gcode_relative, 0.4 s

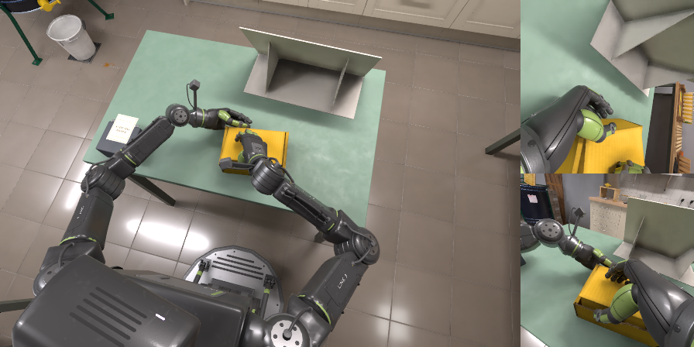R 483 10 117, 4 50 -86, 99 11 11, 68, tips 14 6 124, 21 88 125, 4 90 125, -12 93 121, -27 91 109. L 607 18 74, -12 -98 -12, -71 0 70, 16, tips 15 -31 124, 21 -62 126, 4 -62 125, -13 -62 122, -27 -64 109. Base. Camera 165 -174 909, 32 12 -94, 24 -97 -4

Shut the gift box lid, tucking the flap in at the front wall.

T1 G91 G1 X-5.6 Y-0.8 Z-9.6 A0.1 B2.0 C0.2 S70.0
T1 M100 (middle) 0.0 -0.9 0.0
T1 M100 (ring) -0.4 -2.5 0.5
T2 G91 G1 X0.0 Y0.0 Z0.0 A0.0 B0.0 C0.0 S17.5
